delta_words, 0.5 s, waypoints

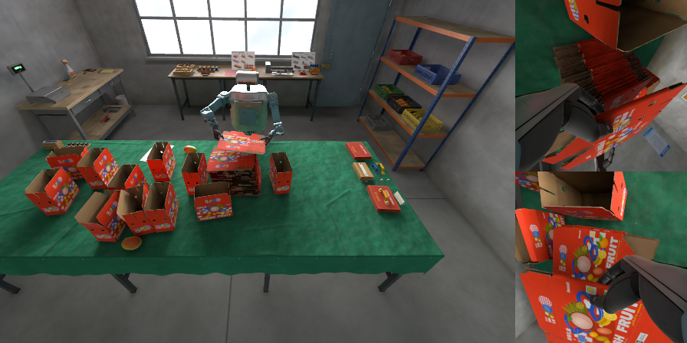R -269 961 1433, 75 15 -65, -24 97 -4, 5, tips 15 35 124, 21 55 125, 4 56 125. L 35 1003 1475, -75 -39 -54, 31 -92 23, 6, tips 16 -33 124, 22 -53 125, 4 -55 125. Base. Camera 1322, 1 67 74, 100 -1 0

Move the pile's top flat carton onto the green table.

R left 1 tipaway 0 close 5t502518494i499488495m500495498 L right 1 away 1 tipaway 0 close 6t504477491i498512495m500504499 B433503500
